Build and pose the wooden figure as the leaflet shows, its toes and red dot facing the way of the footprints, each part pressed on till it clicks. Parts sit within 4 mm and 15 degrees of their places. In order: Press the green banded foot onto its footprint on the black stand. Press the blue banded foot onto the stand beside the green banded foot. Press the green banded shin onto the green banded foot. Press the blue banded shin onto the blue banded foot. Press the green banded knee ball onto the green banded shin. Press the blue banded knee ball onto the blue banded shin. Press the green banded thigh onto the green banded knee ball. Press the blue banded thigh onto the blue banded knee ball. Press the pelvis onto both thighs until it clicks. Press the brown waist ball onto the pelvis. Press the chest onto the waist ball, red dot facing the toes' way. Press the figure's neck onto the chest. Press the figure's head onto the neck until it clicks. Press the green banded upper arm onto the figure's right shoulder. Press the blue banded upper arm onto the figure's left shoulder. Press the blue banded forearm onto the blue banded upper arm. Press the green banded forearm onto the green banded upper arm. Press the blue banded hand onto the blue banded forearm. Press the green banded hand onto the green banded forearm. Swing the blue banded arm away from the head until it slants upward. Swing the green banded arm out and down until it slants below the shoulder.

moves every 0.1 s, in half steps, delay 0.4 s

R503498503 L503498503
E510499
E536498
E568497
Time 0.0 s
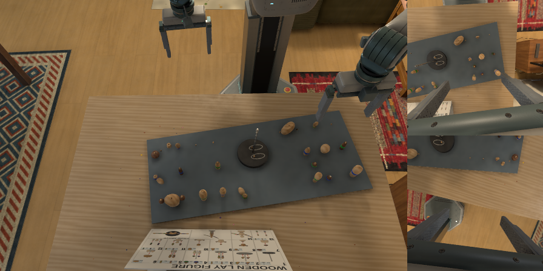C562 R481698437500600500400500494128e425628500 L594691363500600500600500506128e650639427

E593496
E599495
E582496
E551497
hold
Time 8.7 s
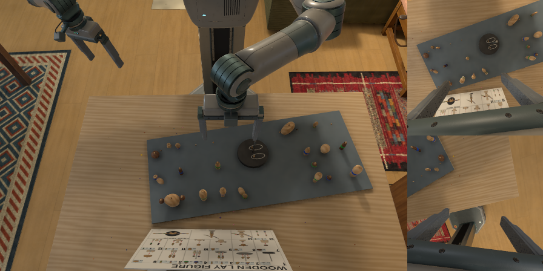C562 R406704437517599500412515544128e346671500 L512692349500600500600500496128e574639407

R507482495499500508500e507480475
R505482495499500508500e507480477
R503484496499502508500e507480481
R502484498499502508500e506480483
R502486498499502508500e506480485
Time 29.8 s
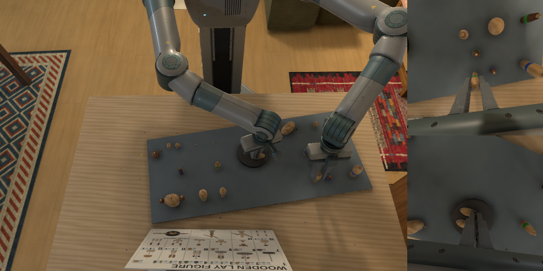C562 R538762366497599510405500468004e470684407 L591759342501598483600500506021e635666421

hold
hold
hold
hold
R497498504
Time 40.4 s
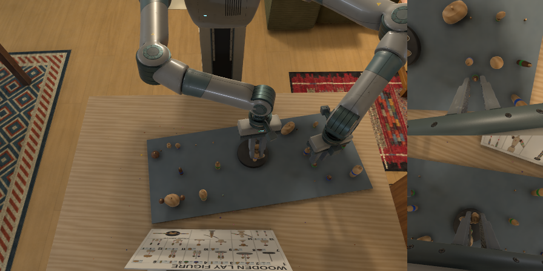C562 R538746361502598482401499487020e458672405 L593759359499600500595501531026e640665425

hold
R497502504
hold
hold
hold
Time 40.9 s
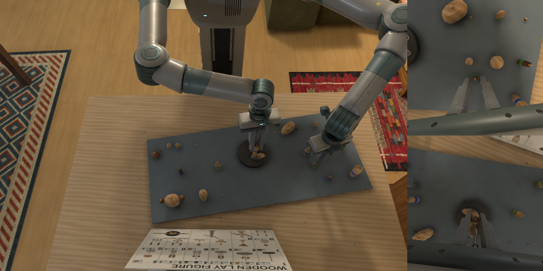C562 R538748367502598483401499487020e456673405 L593759358500600500595500531026e640665425

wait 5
R498500502 L498508502
R498502502 L498520502
R498508502 L497528504
R498510502 L497528504
R498512502 L497522504
R498512502 L498512502
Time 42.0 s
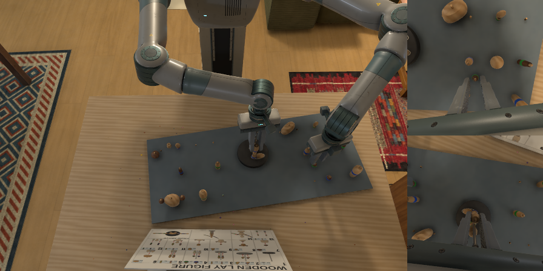C562 R538748367502598483401499487020e456673405 L593759358500600500595501531026e640665425

R496514501
R496514501 L498500502500500500474
R498516502
R498520502
hold
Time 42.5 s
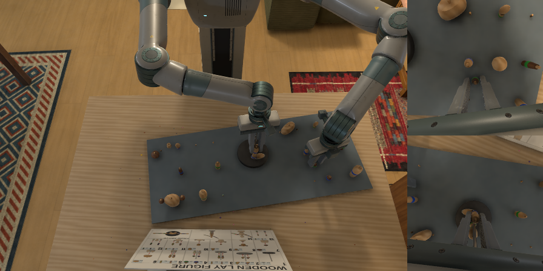C562 R538751367502598483401500487020e456675405 L593765358500600500595500531026e640668424

R496516501
R496506501
R496498501
R496494503
hold
hold
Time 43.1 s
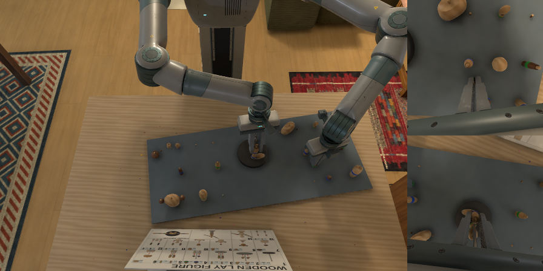C562 R538752367502598482401500487020e456675405 L593765359500600500595500531005e639668424

hold
hold
R497498504500500500500
hold
hold
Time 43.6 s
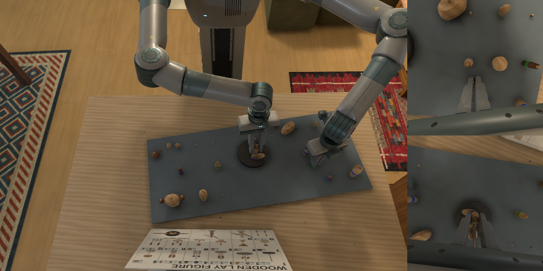C562 R538752367502598483401500487020e456675405 L593765358499600500595500531005e639668424

hold
R498498502500500500500
hold
hold
hold
R498498502500500500519
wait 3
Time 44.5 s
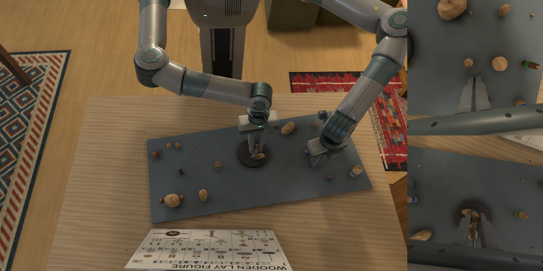C562 R538752367503598483401501487020e455675405 L593765358499600500595501531005e639668424

R497496504
R498484502
R498472500500500502500
R499464496
R500462488500500502505 L499498504
R493462475 L499488504
R483462461 L497478504
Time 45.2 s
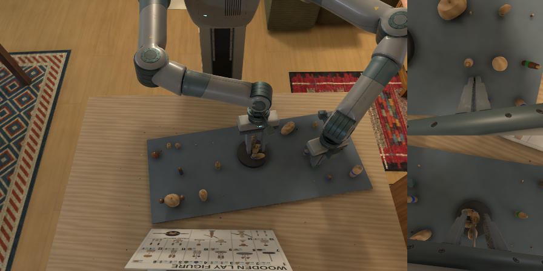C562 R538751367503598483401500487039e455675405 L593765358499600500595501531005e639668424

R463464445 L496468503
R440466434502502498500 L489462507
R419474427508504499500 L478452513
R405484427514506502500 L465442524
R396492432516506502500 L445432537500498498500
